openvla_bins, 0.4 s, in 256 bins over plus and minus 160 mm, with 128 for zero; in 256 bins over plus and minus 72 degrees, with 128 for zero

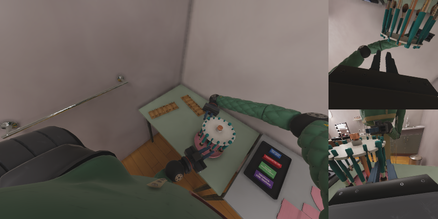R 302 68 775, -51 71 -49, -86 -46 24, 20. L 234 209 560, 90 -34 28, -44 -69 58, 16. Base. Camera 1565, 0 -64 -77

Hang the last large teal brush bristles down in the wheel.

125 111 141 128 128 128 45 127 127 129 128 128 128 36 128 128 128
